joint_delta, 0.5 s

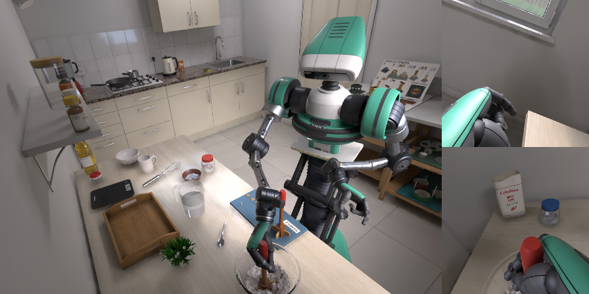R joints 59 1 -58 59 23 -47 92, 660 123 154, 17 68 -72, 93 -35 -11, 0, tips 14 54 120, 23 46 123, 5 39 119, -10 43 56, -22 42 51. L joints -30 14 -33 138 -72 -96 147, 296 240 141, 79 22 -57, 27 -96 -1, 38, tips 15 -10 124, 15 -83 125, 6 -43 74, -10 -40 66, -21 -39 60. Torso joints 293. Base. Camera 1071 366 855, -62 -61 -49, -67 74 -8

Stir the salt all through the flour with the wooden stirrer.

R476547480600516479495500t501516491i496488494m499496498r500500500l500500500 L500500500501500500500499t500500500i500500500m500500500r500500500l500500499 B500500500
